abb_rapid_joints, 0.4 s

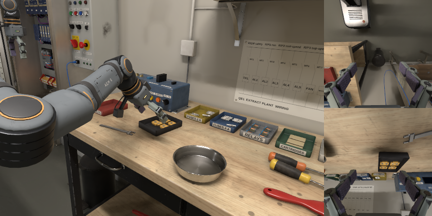R joints 0 69 118 49 -68 37, 542 -396 90, 62 -8 -78, 13 99 0, 106. L joints -1 136 118 132 -70 21, 402 337 219, 0 0 -100, 0 100 0, 106. Torso joints 708. Camera -7 -849 382, 75 57 -34, 62 -78 5
T_ROB_R: MoveAbsJ [0.0,69.2,118.4,48.8,-67.6,37.2], vmax, fine, tool0;
T_ROB_R: g_MoveTo 106.0;
T_ROB_L: MoveAbsJ [-0.7,135.6,118.1,131.7,-69.7,20.6], vmax, fine, tool0;
T_ROB_L: g_MoveTo 106.0;
Set_torso [707.5];

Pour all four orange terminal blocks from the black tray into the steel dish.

T_ROB_R: MoveAbsJ [4.7,57.0,114.4,42.6,-73.1,29.0], vmax, fine, tool0;
T_ROB_R: g_MoveTo 65.9;
T_ROB_L: MoveAbsJ [-0.8,135.7,118.1,131.8,-69.6,20.5], vmax, fine, tool0;
